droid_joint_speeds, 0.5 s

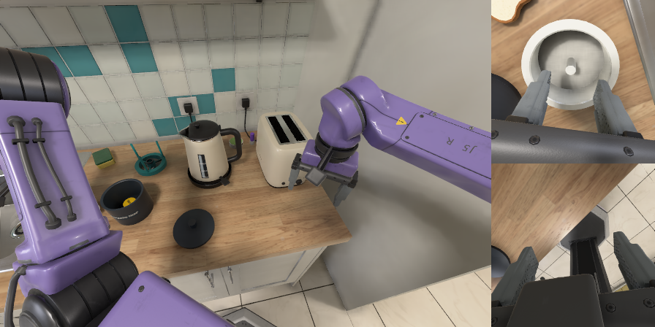R joints 113 20 92 96 72 120 -143, 423 2 1134, 0 0 -100, 0 -100 0, 94. L joints 148 27 -79 101 50 -60 -88, 164 679 987, 0 0 -100, 4 100 0, 52. Torso joints 764. Base. Camera 123 35 1482, 63 31 -71, 44 -90 0

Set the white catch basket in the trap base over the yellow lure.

[0.00, 0.00, 0.00, 0.00, 0.00, 0.00, 0.00, 0.00, -0.07, 0.14, 0.09, 0.04, 0.03, 0.22, -0.16, 0.44, 0.000, 0.000, 0.000, 0.000]
